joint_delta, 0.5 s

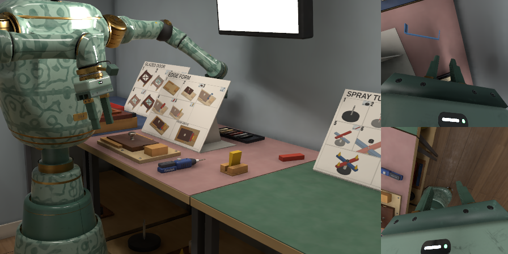R joints 91 47 -90 123 104 -98 92, 432 -159 217, 22 8 -97, 26 -97 -2, 56. L joints 60 96 -92 78 102 -76 145, 207 727 91, -26 26 -93, 71 70 0, 26. Torso joints 368. Base. Camera 1328 -978 486, -57 79 -23, 81 59 1

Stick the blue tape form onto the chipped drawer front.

L534542397496503577462500 B500500500
